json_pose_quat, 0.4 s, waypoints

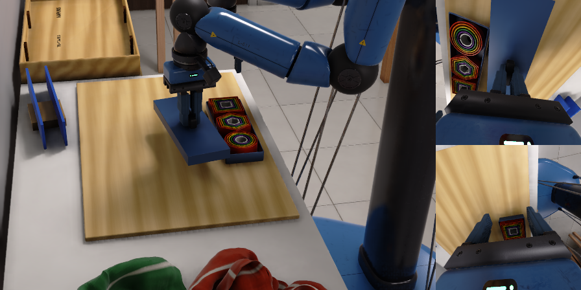R 310 -161 823, 0 0 -100, -100 0 0, 76. L 415 58 823, 0 0 -100, 99 17 0, 14. Base. Camera 611 1307 1550, -17 -83 -53, -98 19 2
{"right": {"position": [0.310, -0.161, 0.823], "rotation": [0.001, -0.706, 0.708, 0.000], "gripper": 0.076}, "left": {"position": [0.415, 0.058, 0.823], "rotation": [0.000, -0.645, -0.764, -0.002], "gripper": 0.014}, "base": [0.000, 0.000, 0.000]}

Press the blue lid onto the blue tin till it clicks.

{"right": {"position": [0.310, -0.160, 0.822], "rotation": [0.000, -0.709, 0.706, 0.002]}, "left": {"position": [0.413, 0.045, 0.821], "rotation": [0.000, -0.705, -0.709, -0.002], "gripper": 0.008}, "base": [0.000, 0.001, 0.000]}
